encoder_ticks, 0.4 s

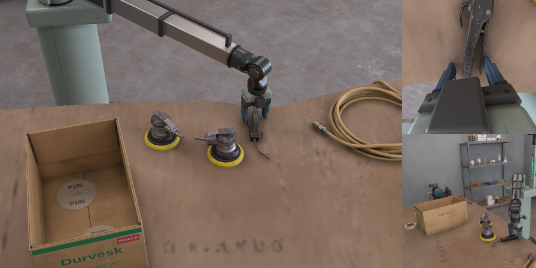R joints -48 86 229 272 0 -86 38, 723 737 719, 0 0 -100, 18 -98 0, 68. Camera 2095 394 2000, -71 8 -70, 11 99 0
1507,3031,229,272,2048,1065,2475,68

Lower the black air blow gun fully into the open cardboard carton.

1520,3032,237,279,2048,1064,2508,68
